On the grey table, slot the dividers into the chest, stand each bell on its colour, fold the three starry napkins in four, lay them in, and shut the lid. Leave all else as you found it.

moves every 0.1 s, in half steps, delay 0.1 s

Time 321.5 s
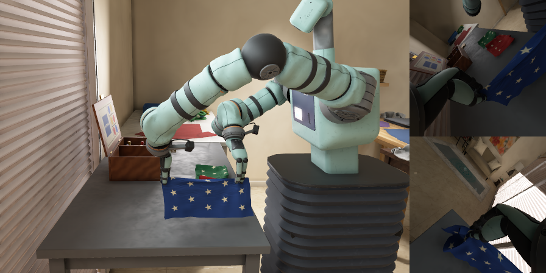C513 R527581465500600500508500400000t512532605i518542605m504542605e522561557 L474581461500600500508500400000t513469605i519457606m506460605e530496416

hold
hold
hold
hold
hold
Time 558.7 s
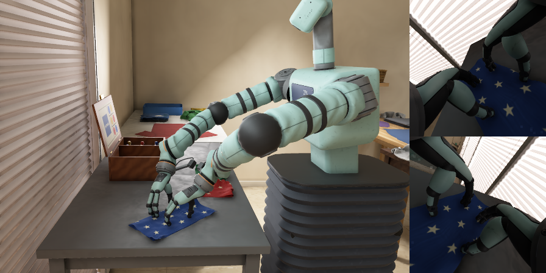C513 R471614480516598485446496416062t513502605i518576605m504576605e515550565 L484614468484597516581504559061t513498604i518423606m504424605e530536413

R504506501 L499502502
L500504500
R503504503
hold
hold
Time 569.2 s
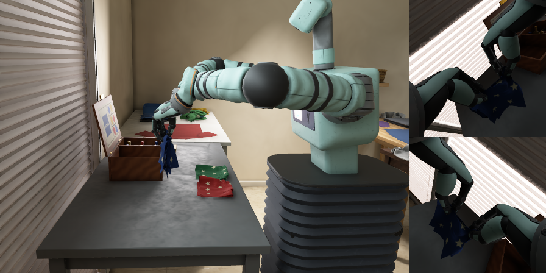C513 R469557505502597478403496474000t513530604i519541605m503544603e513508593 L471558488499597523599503489000t514470605i519458606m504457605e531510410

B500488500
R503496505 B500474500
B499462499
B499452499
B499444499
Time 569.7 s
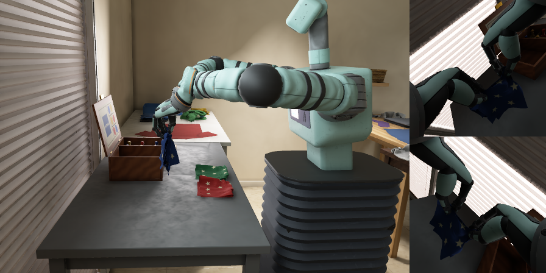C513 R468557521502597478403496475000t513530604i519541605m503544603e512508610 L470558504499597523599503489000t514470605i519458606m504457605e529510426

B500440499
B500440499
B499442499
B499447499
B499455499
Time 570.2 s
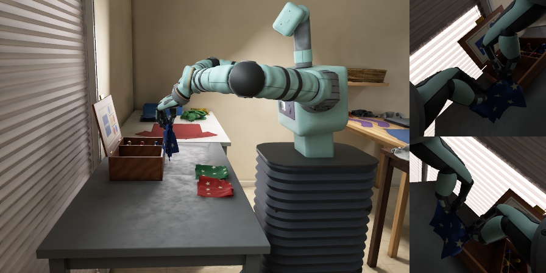C513 R466558552502597477403496475000t513530604i519541605m503544603e511508636 L467558535499597522599503488000t514470605i519458606m504457605e527510453

B500466499
B500478500
hold
hold
hold
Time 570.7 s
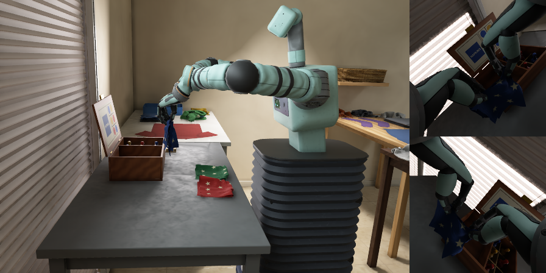C513 R466557565502597478403496475000t513530604i519541605m503544603e510507651 L467558548499597522599503488000t514470605i519458606m504457605e527510468

hold
hold
hold
hold
hold
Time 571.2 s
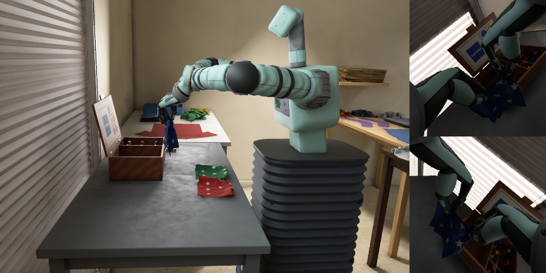C513 R466557565502597477403496475000t513530604i519541605m503544603e510508652 L467558548499597522599503488000t514470605i519458606m504457605e526510469

hold
hold
R502496501 L502496501
R501496503 L501496503
R496498507 L496498507
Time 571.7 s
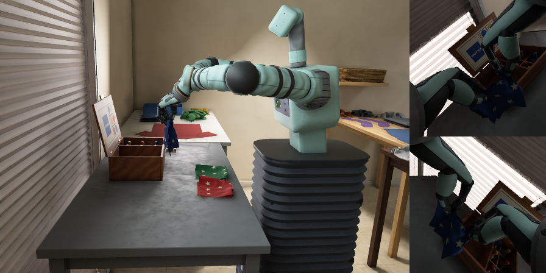C513 R466557564502597478403496475000t513530604i519541605m503544603e510508652 L467558547499597523599503488000t514470605i519458606m504457605e526510469

R490498514499500502500 L490498512499500502500
R481496521 L480496519
R473496527499500504500 L473496525501500504500
R468498528 L469496526
R468498528501498504500 L467496525499498504500
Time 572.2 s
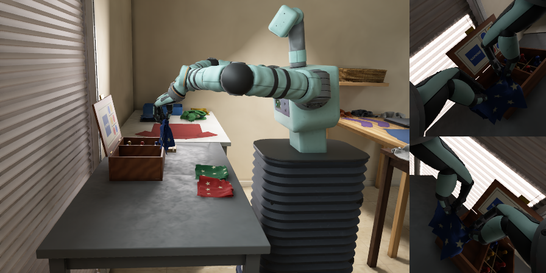C513 R459557570500597477403494475000t513530604i519541605m503544603e511509655 L460558553498597523599505488000t514470605i519458606m504457605e522511475

R466498527501498504500 L467496525498498506500
R465496525501500504500 L466498523500500506500
R466496523501500504500 L464498520500500506500
R466498521498500506500 L465498518500500506500
R464500522500500506500 L464498520500500506500
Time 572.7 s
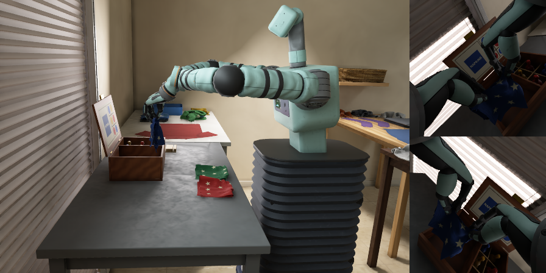C513 R449558577496597477404490474000t513530604i519541605m503544603e511511657 L450558559493597522599510489000t514470605i519458606m504457605e518514484

R461502524500500508500 L461502519500500508500
R461506519500500508500 L459506517499500510500
R461508517500500508500 L462508515499498510500
R465510510500500508500 L466510508500498508500
R471514506499500510500 L470514503500500508500
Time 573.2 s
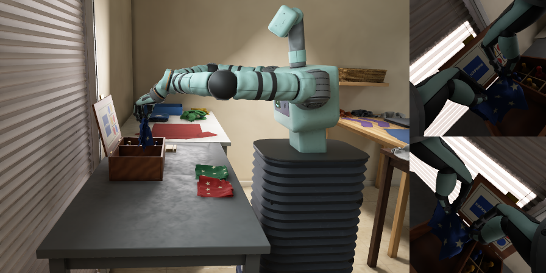C513 R437560582490597476405484474000t513530604i519541605m503544603e511515656 L439560564486597521598516489000t514470605i519458606m504457605e515518494

R477520501500500513500 L475520499500500513500
R480526498500500513500 L480528496500500513500
R484532497499500510500 L483532495498500512500
R488532498499500510500 L487532496499500510500
R494524498 L492524498500500508500
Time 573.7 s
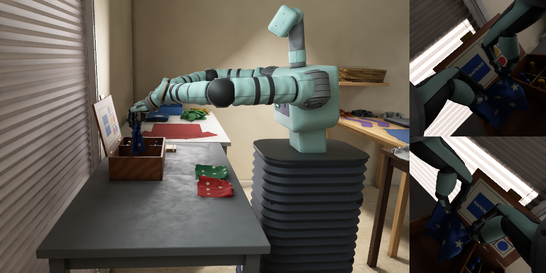C513 R431568582480595476407474474000t513530604i519541605m503544603e510523654 L432568564477595521596526488000t514470605i519458606m504457605e515524497

R498516499501500504500 L497514497
L501506496
R503500499499500502500
L503498497
hold
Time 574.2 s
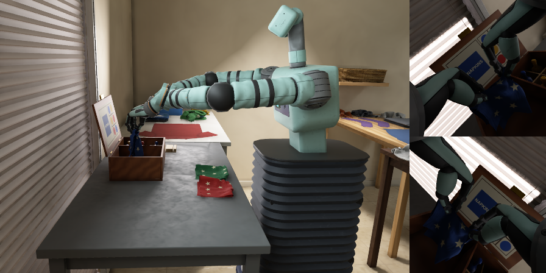C513 R430571582478594476408472474000t513530604i519541605m503544603e510525654 L431571564475595521595527488000t514470605i519458606m504457605e515526497

R504496499
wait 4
R500502500e498498493 L501502498499500502500
R496508501499500502500e497502491 L496508499499500504500
R491512501501500504500 L490512499500500506500
R487516502500500506500 L485516500500500506500e498510520
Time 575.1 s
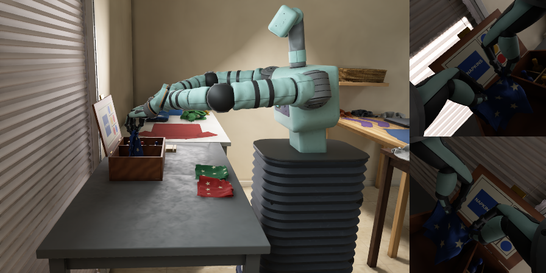C513 R429572582477594475408471474000t513530604i519541605m503544603e510526653 L430572564474594521595529488000t514470605i519458606m504457605e515528498

R484518503500500506500 L484518499500498506500
R484518503500500506500 L483516501500498508500
R483518501500500506500 L482516498498500508500
R481516500500500506500 L480516496498500508500
R479514500500500508500 L478516495500500508500
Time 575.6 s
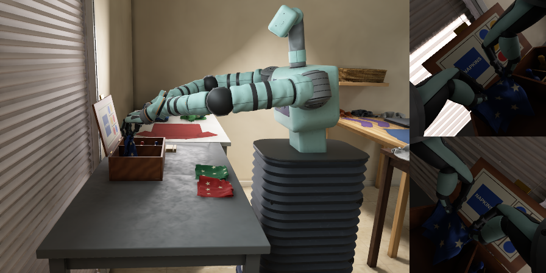C513 R424578582472593476409466474000t513530604i519541605m503544603e509530650 L425577565468593520593534488000t514470605i519458606m504457605e514531503

R475512499499500510500 L476514495500500508500
R476512497499500510500 L476512495499500510500
R482514498500500508500 L481512494499500510500
R496516499500500506500 L495516494
R509518499 L509518497
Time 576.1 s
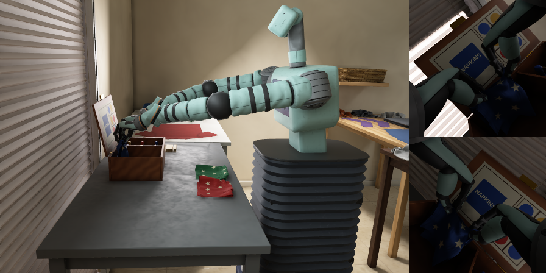C513 R416583582465590475412459474000t513530604i519541605m503544603e509536645 L417583565461590520590542488000t514470605i519458606m504457605e515536511

R519518500500502500500 L520516496
R527512500501500496500 L526514496501498498500
R531510501500500494500 L530510497502500494500
R531508501500500494500 L532508497500500494500
R532508499500500494500 L532510497500500494500
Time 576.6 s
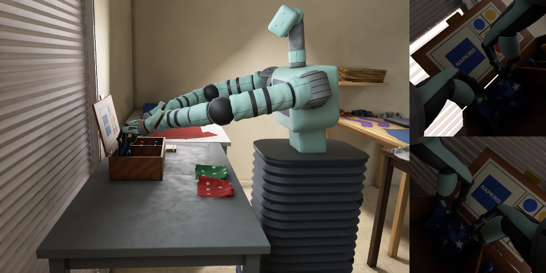C513 R422587582467591475411461475000t513530604i519541605m503544603e511540648 L423587565463591520591540488000t514470605i519458606m504457605e516539505

R531510501502500492500 L530510497500500492500
R529510501501500490500 L528510496501500490500e499496489
R529512501501500490500 L528512498501500490500e499496491
R529514503501500490500e500494506 L528512498501500490500e500500494
R527514502501500490500e499492504 L528514498501500490500
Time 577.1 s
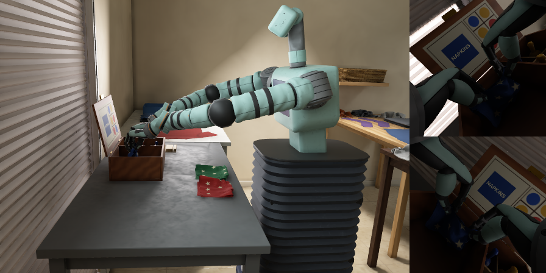C513 R429591582473593476409467475000t513530604i519541605m503544603e512540651 L430591565469593520594533489000t514470605i519458606m504457605e516539502

R525514501501500490500 L526514498499500489500
R525516501502498488500 L523516499500500487500
R523514501502498488500 L521514498501500490500
R520512502501500490500 L520514498501500490500
R515508500 L513510498500500492500
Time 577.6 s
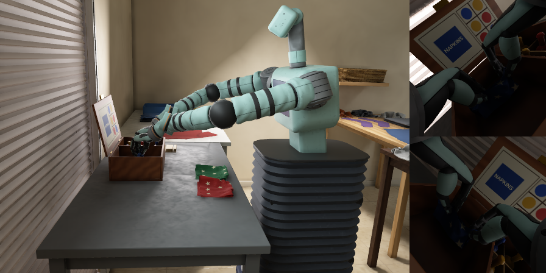C513 R435596582483596476406477474000t513530604i519541605m503544603e512539653 L436596565479595521596524489000t514470605i519458606m504457605e517540500

R510504501501500496500 L509506497499500496500
R506502500501500496500
R504498499 L505498497m499506497
hold
hold
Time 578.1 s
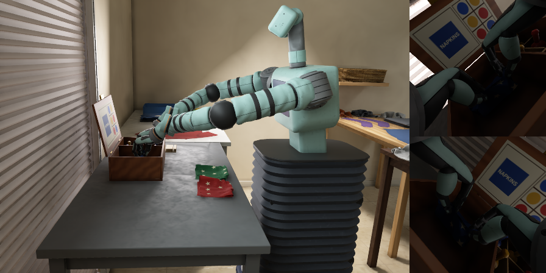C513 R437598583487596477405481475000t513530604i519541605m503544603e512539653 L438598565482596521597520489000t514470605i519458606m503457605e517541500

Lt501480492
Lm501506497
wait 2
R506498500501500498500 L506500495501500498500
R508502500 L509504497501500496500
R513508500499500496500 L512508495500498494500
R517510499500500494500 L516510495500498494500
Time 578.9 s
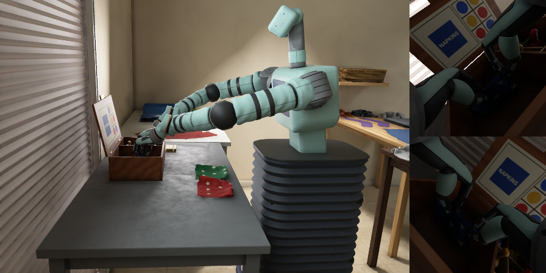C513 R438599583488596477405482475000t513530604i519541605m503544603e512540653 L439599565485596522598518489000t514470605i519458606m503457605e517541499

R516512501500498492500 L518514497500500492500
R516514501500498492500 L518514497500500492500
R516516501502500494500 L516514497500500492500
R516516501502500494500 L516516497500500494500
R516514501500500494500 L516514497500500494500
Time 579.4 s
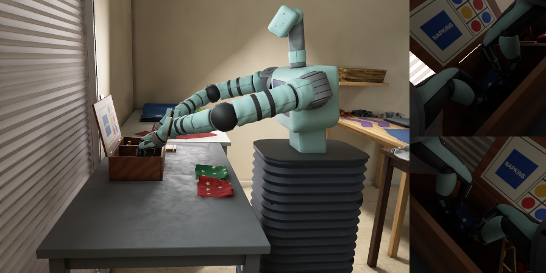C513 R442604583494597477404488474000t513530604i519541605m503544603e512541653 L443604565491597522599511489000t514470605i519458606m503457605e518543499

R514512502500500494500 L513512498500500494500
R510508501501500496500 L509508497
R508504500 L508504496501500498500
R506500502501500498500
R504498501 L503498497
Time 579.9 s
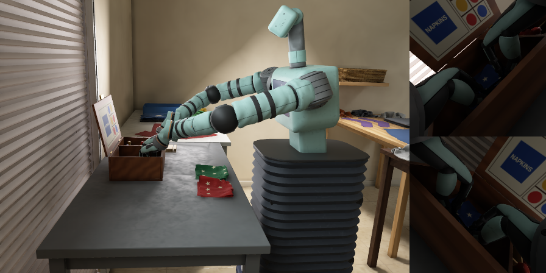C513 R444607583498597477404492474000t513530604i519541605m503544603e513542653 L445607565495597522599508489000t514470605i519458606m503457605e518544499

hold
hold
hold
R503496499 L503496499
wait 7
R504498501
R503498503t501515494i497490495m501500500 L503498497t500484494i498509496m501502498
R503498503501500498500t500503498i499503499m500507501 L505498497499500497500t499497498i499497499m500493500
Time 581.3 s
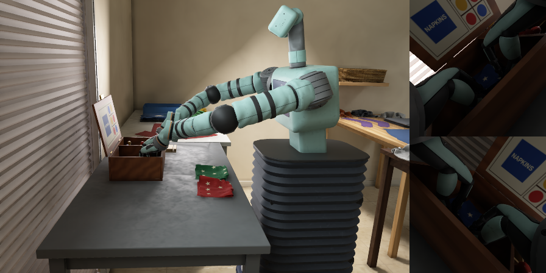C513 R444607583498597477404492474000t513530604i519541605m503544603e513542653 L445607565495597522599508489000t514470605i519458606m503457605e518544499

R503500503t500493500i500513500m500513502 L505500497t499507500i499487500m500486500
R503500503501500498500t500489501i499517501m500513502 L503500497501500498500t498511500i499484500m500486500
R504500499501500496500i499514500m500508501 L504500499501500498500i499487500
R504500499i499506499 L504500501501500498500i499494500m500496500
R504500499t500498500i500501499 L504500501501500498500t500502500i499499500
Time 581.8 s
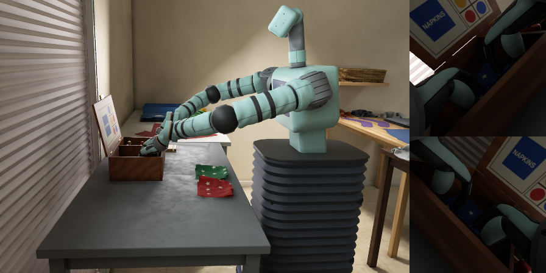C513 R444608583501597478404495474024t513521605i518558606m503558605e512541653 L446608565497597522599505489024t512479604i518442605m503442605e518544499

R504500499501500498500
Li500501500
hold
Ri500499500 Lt500499500
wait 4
R503496499 L505496497
hold
